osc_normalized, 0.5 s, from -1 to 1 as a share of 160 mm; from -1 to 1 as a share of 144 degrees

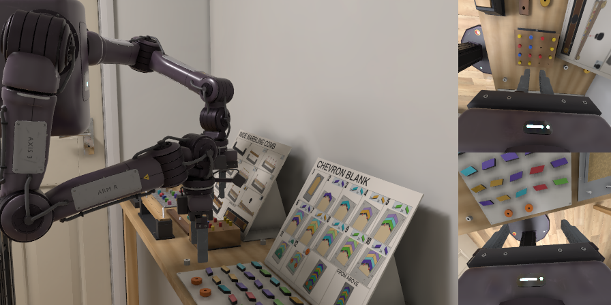R 360 -105 124, 0 0 -100, 0 -100 0, 110. L 451 251 149, 0 0 -100, 99 16 0, 19. Base. Camera 229 -1284 531, 16 97 -17, 99 -17 -1

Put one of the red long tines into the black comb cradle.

[0.000, 0.000, 0.000, 0.000, 0.000, 0.000, -1.00, -0.232, 0.154, -0.231, 0.000, 0.000, 0.000, 0.65, 0.000, 0.000, 0.000]
